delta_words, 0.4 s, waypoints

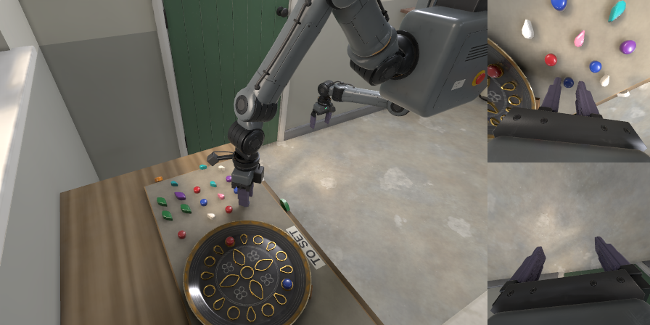R 420 833 1354, 0 100 0, -88 0 -47, 94. L 3 587 558, 0 100 0, 30 0 95, 30. Base. Camera 1410, 0 64 77, 100 1 0

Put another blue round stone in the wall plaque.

R right 0 L down 13 away 1 tipaway 0 B500500500
